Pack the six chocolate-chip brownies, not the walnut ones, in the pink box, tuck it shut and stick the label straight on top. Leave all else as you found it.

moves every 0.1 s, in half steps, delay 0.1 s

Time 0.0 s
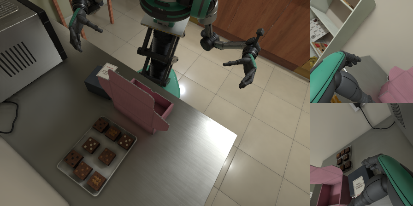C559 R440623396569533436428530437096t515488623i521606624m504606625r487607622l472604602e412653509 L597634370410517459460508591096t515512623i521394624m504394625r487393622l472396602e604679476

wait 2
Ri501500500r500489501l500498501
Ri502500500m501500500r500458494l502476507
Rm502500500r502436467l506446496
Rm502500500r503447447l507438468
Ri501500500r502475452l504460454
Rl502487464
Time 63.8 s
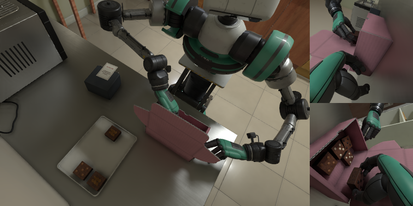C559 R519647311469583454583500445042t515519624i524577625m506574625r490542557l478541552e463609412 L563663287436570468575545451029t515476624i524431625m506431625r490460566l478461560e673656340

R514570492
R502568499
R500558500
R505542497
R514526492
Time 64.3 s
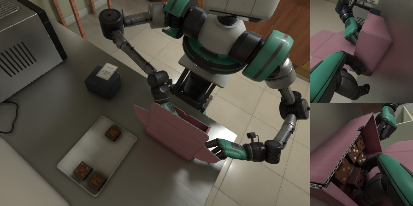C559 R521663310469583454583500445042t515519624i524577625m506574625r490542557l478541552e464616410 L563663287436570468575545451029t515476624i524431625m506431625r490460566l478461560e673657340

R524510486
R530502480
R532498479
R527500482i500495500
R519500489t501504500i500497500m500501500r500500502l501500501
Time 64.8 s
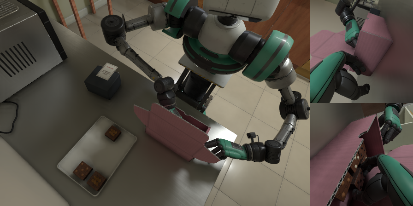C559 R528664305469583454583500445042t515519624i524577625m506574625r490542557l478541552e467618403 L563663287436570468575545451029t515476624i524431625m506431625r490460566l478461560e673657340

Rt500499500i500500501m500504500r500500504l501499504
R503498498t500496500i500502500m500506501r500497505l501498506
R502494499t500495500i500502500r500498506l500498505e501488497
R500478500l500499504
R498462501m500501500
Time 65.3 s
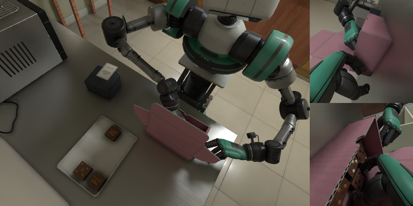C559 R529663304469583453583500445050t515514624i524579626m506579626r490540564l479539558e467616401 L563663287436570468575545451029t515476624i524431625m506431625r490460566l478461560e673656340

R493438504r500500502
R488424511
R475422524
R461436536i500501500m500501500
R442458552
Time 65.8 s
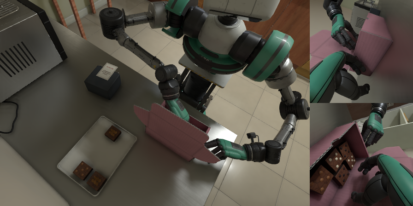C559 R524646309469583453583500445052t515513624i524580626m506580625r490540566l479539560e465608408 L563663287436570468574545451029t515476624i524431625m506431625r490460566l478461560e673656340

R428476563t500499500m500501500
R415492568i500501500e476498606
R409496567
R404500562
R402500555
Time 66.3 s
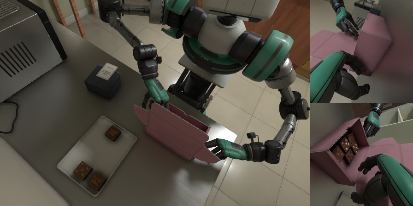C559 R503643325469583453583500445053t515513624i524581626m506581625r490540566l479539560e460609434 L563663287436570468574545451029t515476624i524431625m506431625r490460566l478461560e673657340

R401502548
R400502539
R407504515
R416504486
R425508451e494498457
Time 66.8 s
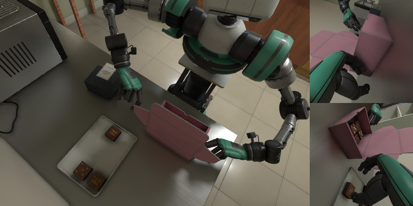C559 R479643332470583453583500445053t515512624i524581626m506581625r490540566l479539560e461611447 L563663287436570468574545451029t515476624i524431625m506431625r490460566l478461560e673657340

R432508426e491498433
R438510409499500503500e494502413
R442512404498500504500e499508410
R447512401495500503500e505508405
R451516399495498503500
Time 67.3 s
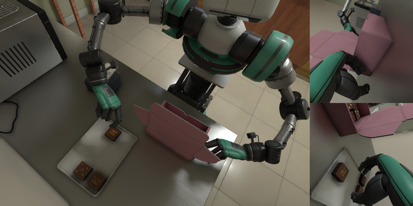C559 R463646310469582452584500445053t515512624i524581626m506581625r490540566l479539560e460612426 L563663287437570468575545451029t515476624i524431625m506431625r490460566l478461560e673657340

R454518397494498506500
R457518398492498507500
R462516406491498505500
R467512420493498504500
R478510441496500505500
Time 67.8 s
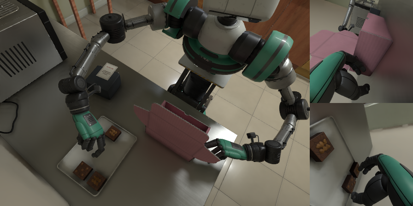C559 R452650286468579448585500448053t515512624i524581626m506581625r490540566l479539560e468616401 L563663287437570468575545451029t515476624i524431625m506431625r490460566l478461560e673657340

R488504463496500505500
R495502484
hold
R498498501
hold
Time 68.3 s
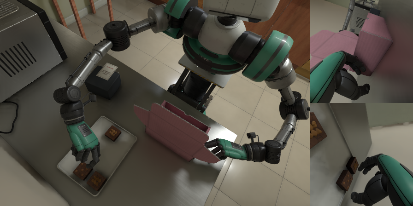C559 R450651281467578446585500448053t515512624i524581626m506581625r490540566l479539560e471617395 L563663287436570468575545451029t515476624i524431625m506431625r490460566l478461560e673657340

R499500498
R499510491
R496524481
R490542471498500501500
R487556466t500501500i500499500
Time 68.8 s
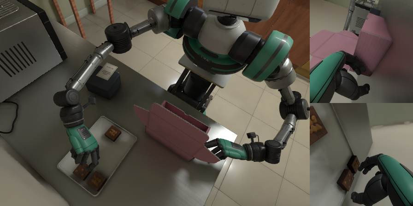C559 R449656278467577446585500448053t515512624i524581626m506581625r490540566l479539560e474619390 L563663287436570468575545451029t515476624i524431625m506431625r490460566l478461560e673657340

R489554474498498501500
R495540484t500503500i500497500m500497500
R496522493498500501500t500505500i500495500m500495500
R499510498i500495500m500495500
Ri500498500m500499500r500501500
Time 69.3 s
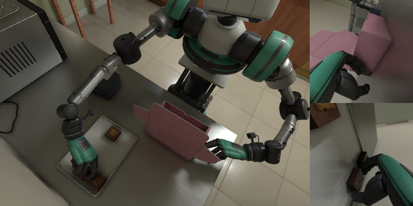C559 R447665274467577445586500449046t515516624i524577626m506577625r490540566l479539560e482621382 L563663287436570468575545451029t515476624i524431625m506431625r490460566l478461560e673657340

Rt501508499i499496499m500497499r500500498l500500498
Rr500500497
Rr500500497l501500497
R500500500t501507500i500495500m500498500r500500497
Rr500500497l501501497
Rr500500497
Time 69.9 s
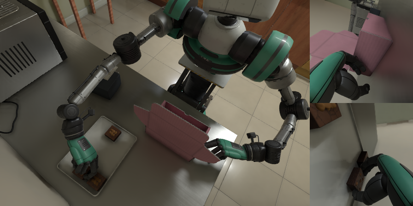C559 R447665274467577445586500448042t514518624i523577625m506574625r490540563l479539557e482621382 L563663287436570468575545451029t515476624i524431625m506431625r490460566l478461560e673657340

Rt501508499i500494499m500497500r500500497l500500498
R501492502l500500498
R503482505r500501498
R506464510i499494499e470484531
R508452514t501508499l500501499
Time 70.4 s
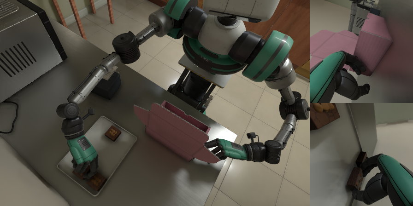C559 R448663274467577445586500448040t514519624i524576625m506572625r490540559l479540553e479620385 L563663287436570468575545451029t515476624i524431625m506431625r490460566l478461560e673657340

R508454514r499501499
R506470510t501507499r499501499
R503486505
Rr500501500
R500498500
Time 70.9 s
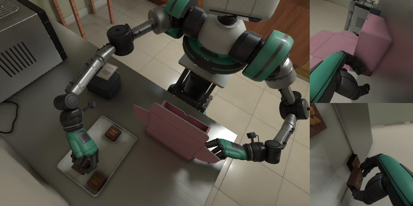C559 R449655277467577445586500448040t514519624i524576625m506572625r490541558l478541552e475617390 L563663287436570468575545451029t515476624i524431625m506431625r490460566l478461560e673657340

Rl500500501
Rt501506499r500500501
hold
R503498505
R506496515t501507499
R513492534501502502500
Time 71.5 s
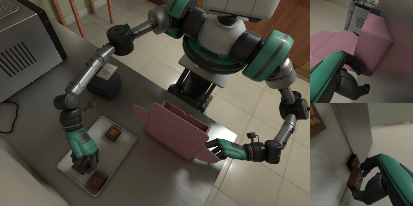C559 R449654277467577445586500448040t514519624i524576625m506572625r490542559l478541553e473617392 L563663287436570468575545451029t515476624i524431625m506431625r490460566l478461560e673657340

R520486555t501508499r500500499
R531482577500502504500l501500499
R538480594500502504500e452482613
R543478602500502504500t501507499e462478617
R544476604499502503500e473478613
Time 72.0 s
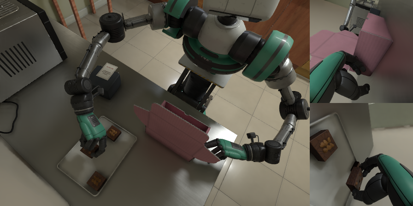C559 R456651295463575446584503446040t514519624i524576625m506572625r490542558l479541553e462614417 L563663287436570468574545451029t515476624i524431625m506431625r490460566l478461560e673657340

R548478602502502503500
R548478599502502503500
R554480596502500503500l500500501
R558480596502500503500
R560482588505500504500r500500501
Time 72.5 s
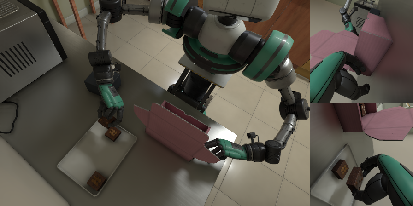C559 R469645320459574446583506445040t514519624i524576625m506572625r490542558l479541553e460611442 L563663287436570468574545451029t515476624i524431625m506431625r490460566l478461560e673657340

R565486576505500504500
R570488549506500506500
R576490516506500506500e497486488
R582494482506500506500e491482445
R588498453506498506500e489484409
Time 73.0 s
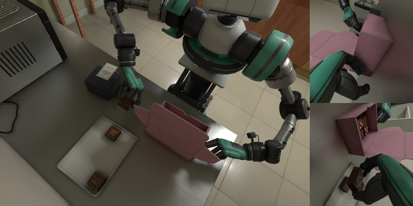C559 R487642333455574449582512445040t515519624i524576625m506572625r490542559l478541553e460609445 L563663287436570468575545451029t515476624i524431625m506431625r490460566l478461560e673657340

R592498440506498506500e495484385
R592500435506500506500e503484378
R587502438504500507500e514486381
R579514445504500507500e521490393
R563530457
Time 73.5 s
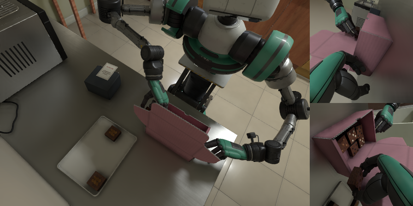C559 R509643318451573453582520446040t515519624i524576625m506572625r490542559l478541553e462605415 L563663287437570468575545451029t515476624i524431625m506431625r490460566l478461560e673657340

R541550471501500502500
R521566485
R509570495
R502564499
R501550502497498499500
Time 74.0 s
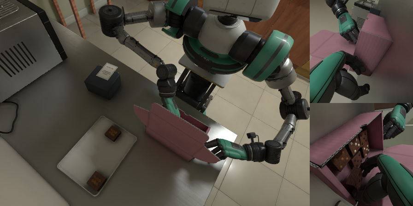C559 R517657312450573454581522446040t514519624i524576625m506572625r490542559l478541553e465612407 L563663287437570468575545451029t515476624i524431625m506431625r490460566l478461560e673656340

R500532500494500494500t501506499
R503518498489500485500t501505500i500495500
R505512497489500481500
R504512495488500479500
R504510495487500482500t502506499i500498500m500501500r500500501l501499501
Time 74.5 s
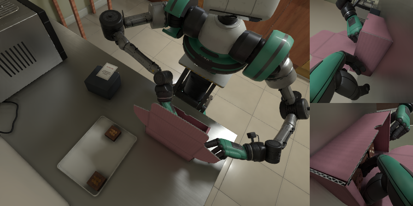C559 R518663311457574449583510445040t513518625i523574626m506571625r490542559l478541553e463618412 L563663287436570468574545451029t515476624i524431625m506431625r490460566l478461560e673656340

R503508498490500487500t502502499i500501499m500504500r500499503l501499502
R502504499t501498499i500504499m500507500r500499505l501498503
Rt501496500i501505500m500507501r500500504l500499502
R500494500t501496500m500505500r500501503l500500502
R500482500t501496500i501504500r500500502l500500502e499484498
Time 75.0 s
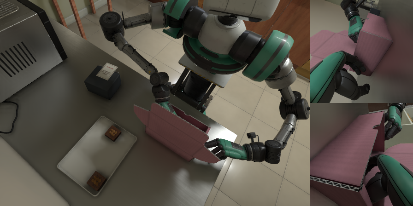C559 R519664310463574445583500444047t515516624i523577625m506578625r490541564l479539556e463620414 L563663287436570468575545451029t515476624i524431625m506431625r490460566l478461560e673656340

R502466499i501504500e498476497
R505452497t500497500r500499501l500500502e499472494
R506454499i500500501r500499501
R505462497t500501500i500499500
R503478498i500498500
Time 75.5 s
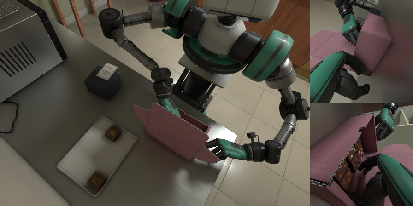C559 R520655310462574445583501444053t515512624i524581626m506580625r490540566l479539559e463614412 L563663287436570468575545451029t515476624i524431625m506431625r490460566l478461560e673657340

hold
R500498500
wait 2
R500488500 L502488499
R500476500 L503476498t500503500i500497500m500497500
R500452500 L505452497t500505500i500495500m500495500
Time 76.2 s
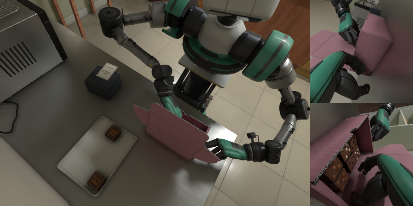C559 R520652310463574445583500445051t515514624i524580626m506580625r490540566l479539559e463613412 L564662287436570468575545451030t515476624i524431625m506431625r490460566l478461560e673656340

R500434500i500499500 L507434496t500503500i500497500m500497500
R502422499 L509422495t500507500i500493500m500493500
R502424499e502460499 L510426494t500506500i500494500m500494500
R500442500 L507444496
R501464502 L503464498t500503500
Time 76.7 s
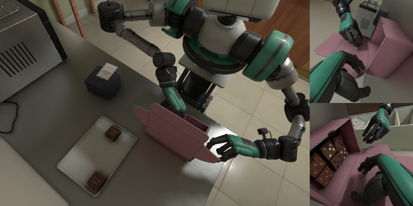C559 R521635309463574444583500445051t515514624i524579626m506580625r490540566l479539559e463604412 L566645285437571468575545451046t515484624i524422625m506422625r490460566l478461560e674650334

R500484500 L502482499i500499500
hold
hold
hold
B499500500
B493503501
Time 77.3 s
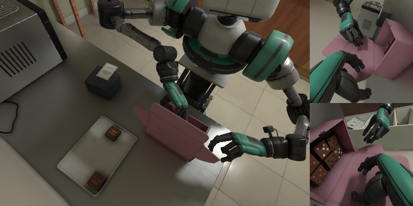C559 R521632310463574445583500445051t515514624i524579626m506580625r490540566l479539559e464604412 L566642285437571468575545451049t515486624i524421625m506421625r490460566l478461560e674650333

B482509503
B469515506
L512496505499500503500 B459520507
B453522508
L505498504 B454522508
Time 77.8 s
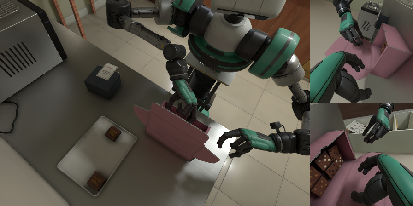C559 R535632316464574444584500446051t515514624i524579626m506580625r490540566l479539559e479604418 L581642292437570467575545452049t515486624i524421625m506421625r490460566l478461560e691650344

R498500501 B460519508
B470515506
B482509503
hold
hold
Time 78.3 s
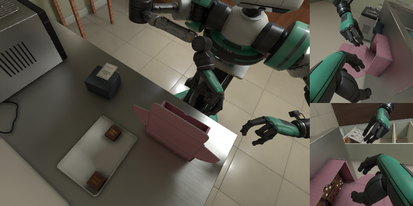C559 R554631324464574443585501448051t515514624i524579626m506580625r490540566l479539559e492604423 L600642301437570466576546454049t515486624i524421625m506421625r490460566l478461560e705650353

hold
hold
hold
hold
hold
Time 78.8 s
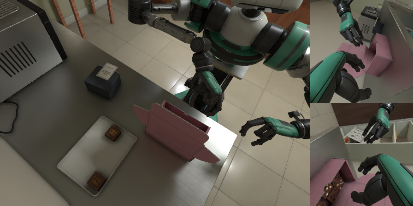C559 R553631323465574443585500448051t515514624i524579626m506580625r490540566l479539559e492604423 L599642300437570466576546454049t515486624i524421625m506421625r490460566l478461560e705650353

hold
R488500500500498500500 L494498497497502499500
R479496503497494499500 L487494494495506499500
R456494507496486498500 L475488489490514499500
R436494509495480499500 L463484484487520498500
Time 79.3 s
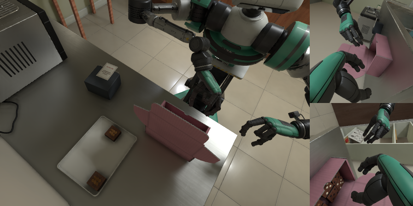C559 R550631324467574441587500450051t515514624i524579626m506580625r490540566l479539559e491605428 L597641300437570466575544450049t515486624i524421625m506421625r490460566l478461560e703648349

R413496509494476497500 L452480477482526497500
R402494511494472497500 L446476471479530496500
R395492510491470496500 L443474470479532496500
R396492512491468496500 L442474471477532497500
R396492512492468498500 L442474471476532495500
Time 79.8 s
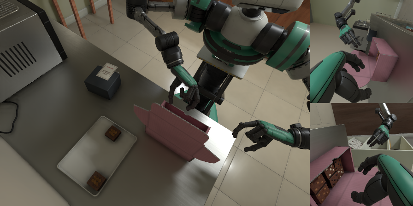C559 R527629326483570431596495472051t515514624i524579626m506580625r490540566l479539559e488612443 L585636293431567472561532427049t515486624i524421625m506421625r490460566l478461560e688644331

R398492511492468498500e500518512 L442474471476530495500
R398492508492470498500 L442474471477530497500
R403492503492470498500 L443476470479528496500
R414496492493476500500 L444480468484524496500
R430498478496482500500 L446486462487518498500
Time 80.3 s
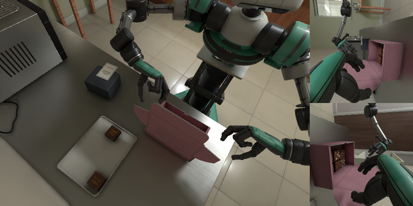C559 R502627328505565424600491499051t515514624i524579626m506580625r490540566l479539559e488617440 L570630286427565478539514409049t515486624i524421625m506421625r490460566l478461560e663639319

R452502465498488501500 L453494463493510500500
R471502462 L464498466496504500500
R484502468 L476500475
R491500480 L485500483
R497500490 L492500493
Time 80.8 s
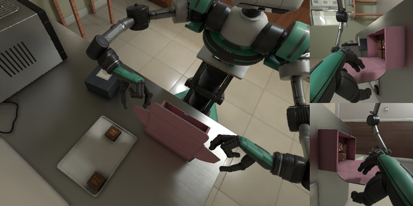C559 R492628321511564424599491506051t515514624i524579626m506580625r490540566l479539559e490616427 L559629277426564481532509406049t515486624i524421625m506421625r490460566l478461560e650633317

hold
hold
hold
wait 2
L502498499
hold
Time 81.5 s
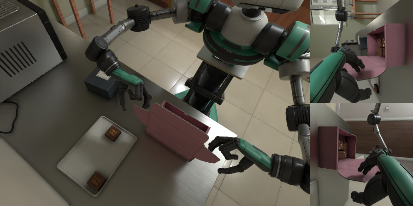C559 R492628320510564424599491506051t515514624i524579626m506580625r490540566l479539559e491616427 L559629277426564480533509406049t515486624i524421625m506421625r490460566l478461560e650633317

hold
hold
R503498498e500496500 L499500503
R509498495e500494500 L494498506500498500500
R516498491500504500500e499496503 L485498511499496498500
R520500486500508500500e500502507 L479498515499492498500
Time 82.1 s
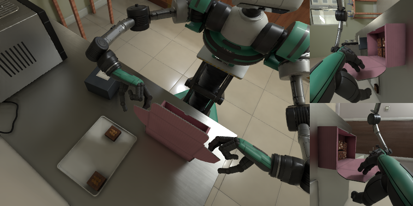C559 R493628319510564424599491506051t515514624i524579626m506580625r490540566l479539559e491615427 L558629277426564479534509406049t515486624i524421625m506421625r490460566l478461560e650633317

R522500487500516500500e496502516 L478498518500484500500
R522500490500524500500e492500530 L482498517501476502500
R519498496500530500500 L490498515500470500500
R514498501498534501500m500499500 L496498514500466500500
R514498504497538499500 L499498514500462500500e546512508
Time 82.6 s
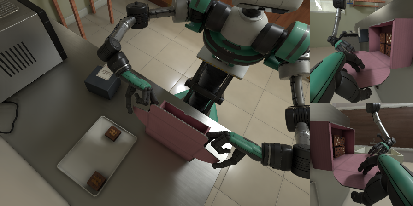C559 R497628316495565424599492487050t515514624i524579626m506579625r490540566l479539559e489615434 L554629280432565466551508414050t515486624i524421625m506421625r490460566l478461560e655637318

R515498505499540498500m500500501 L500500516499462503500
R516500507500540500500 L500500516499462503500
R516500507500538500500t500502500i500499500 L500500516500462500500
R515500505500538500500t501507500i499497500m500498500r500500499 L497498515500460500500t501493500i500503500m500503500r500500499l500500499
R514500504502540499500t501512499i499495499m500496499r500500497l500500497 L496500514500460500500t502488499i500505500m500505499r500500497l501500497
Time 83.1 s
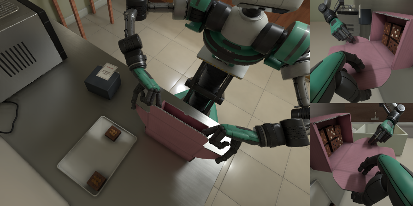C559 R500628318469564430588492454050t514513624i524579626m507578625r490540566l479539559e487611443 L554629283447564445577508436051t514487624i524421625m506421625r490460566l478461560e664639320

R514500504502540499500t502515498i499493499m499494498l501500497 L498500513501460502500t502484498i499507499m500507498
R514500504500540500500m499493498r500500497 L498500513501460502500r500500497l501499497
R513500502500540500500t502515498i500495500m499493499r500500497l501501498 L496500514500460500500t502486498i500506499m500507499r500500497l501499497
R513502499500540500500t501513498i500496500m500494500r500500497l500500498 L494500513502462499500t501489499i500505500
R511502498500538500500i500496500m500494500r500500497l500500498 L493502511502464499500t501491499m500505500r500500497l500500498
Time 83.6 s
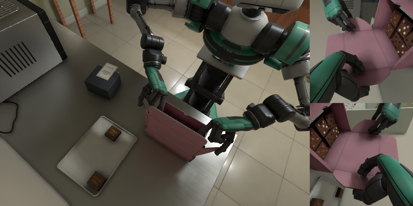C559 R502628320447564444567491426033t515524623i523570625m506573624r490540562l479540556e488607442 L555629286469564429594509467030t515474623i523430624m506429624r491460562l479460555e663639319

R510502497500534500500i500496499m500494499r500500497l500500498e504492470 L495502507502466499500i500503500m500504500r500500497l500500498
R508500498503524501500t502506499m500494498l500501498 L495500507499476498500t502494499l500500498
R507500500503514501500t503508499i500496499m500491498r500501498l500501498 L495500507499488498500t502492498i500504499m499507499r499499497l500499498
R509498499504500502500t502509499m500492499l500501498 L496500509498502497500i500504499m499508498
R512498500504488502500t502509498r499501498 L497498511500512496500t502492498i500504499l500499499
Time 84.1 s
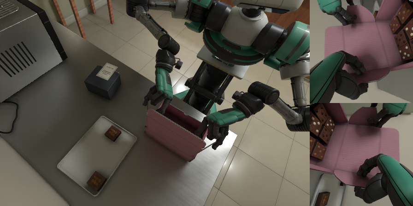C559 R505628320437564457551492414024t514529623i523565624m507570624r491540558l479541553e488606437 L554629288484564425599508486020t514469622i523435624m506431625r490459558l479460552e658639319

R512496500502480503500t502509498i500498500m499494499r499501499l500501499 L498496513500520496500i500503500m500506499r500499499l500499499
R513494502502476503500t501507498i500497500m499496499l500501499 L495494512498522497500t501494499
R514494501504476502500t501505499r500502499 L495494515498524497500t501497500r500499499l500499499
R514494501503476501500t500505499 L496494514498524497500t501496499i500501500m500501500r500499499
R513494502503476501500 L496494514500524496500m500501500r500499499
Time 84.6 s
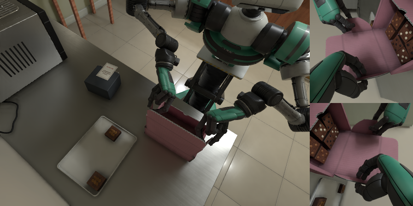C559 R508627320444564448566496425011t516535622i523561624m506562623r490542556l478542551e488605440 L553628292473564428595504468011t516465622i523438624m506438623r490458556l478458551e660638319

R513494502502480503500t500506499i500497500m500497500 L497494511500522496500t500493499i500503500m500504500r500499499
R508494502501488502500t500506499 Lt500493499i500503500
Ri500497500 Li500503500
Rt500506498i500497500m500497500 Lt500493498i500504499m500503499
Rt500506498i500497500m500497500 Lt500493498m500503499
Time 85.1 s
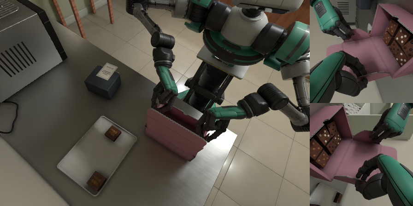C559 R510626320450564442575498433005t517539622i523558624m506559623r490543556l478542551e488605441 L552627293466564431590502457004t517461622i523442624m506442623r490457556l478458551e660637318

R501498502500498500500t500506498 L501498502500502500500
R506496503501492502500i500498500m500498500 L500498507499508498500i499502500m500503500
R511494503502486503500t499502500i500500501m500499500 L498496513499514498500t500494498
R510494501501486502500t499501500 L498496513499514498500
R507496500t499502500 L500498507499508498500t500493498i500503500m500502499
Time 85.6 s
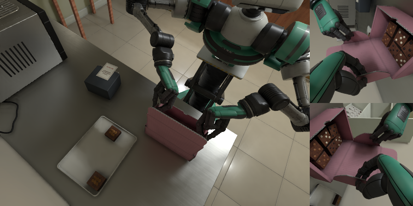C559 R512626320453564439579500438002t517540622i523556624m506556623r490543556l478542551e488605441 L551627295462564433587501451000t517460622i522444624m506445623r490457556l478458551e661637318

R503498501502496499500t499500500i500501500m500502501 Lm500502499
Rt499501500m500501501l500500501
Rt499503499i500500499 Lt500492497i500504498m500503499
Rt499505498i500499499m500498499l501500500
Rt499507498i500498499 Lt500491497
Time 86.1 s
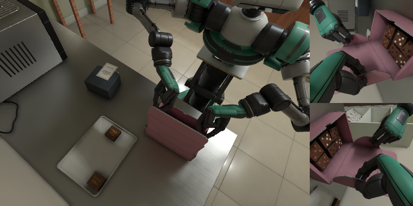C559 R512626320455565438580500441004t517538623i523556624m506557624r490543556l478542551e488605441 L551627295461564434586500449000t517459622i523445624m506445623r490457556l478458551e661637318

Rt499508497m500497498l500500499 L499498503500502500500i499504499
Ri500498499m500498499
Rt499504499i500499500m500499500 L501498502
R503498501t499503499m500500501
R504500502
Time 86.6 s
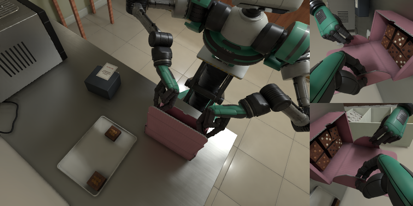C559 R512626320455565439580500441001t517540623i523555624m506555623r490543556l478542551e488605441 L551627295461564434586500449000t517459623i523445624m506445623r490457556l478458551e661637318

R503502505t499503499 L501500506500498500500
R505504509498498501500t499501500l501500501 L503504510500496500500
R509510516498496501500r500500501 L507508517498496501500
R513516522498496501500i500500501 L511512523497496502500
R516522528498496504500r500500501l501499501 L514518529497498502500
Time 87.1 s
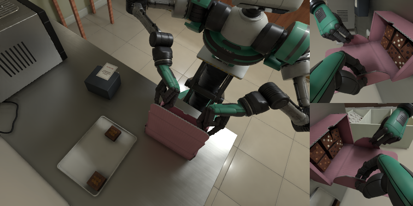C559 R514628322456563437582500442002t516538623i523555624m506555624r490543557l478542551e488606444 L553629298462563432587500451000t517459623i523445624m506445623r490457556l478458551e663638319

R517526529496498505500t500503499 L515524530495498503500
R519530528495498503500 L517528529495498503500
R517532525495500503500i500499499 L516532528495500503500i499505498m500502500
R514536524495500503500t501504499i500498499m500499500 L514536524495500503500
R510538522495500503500t501506499m500498500 L514538520495500503500
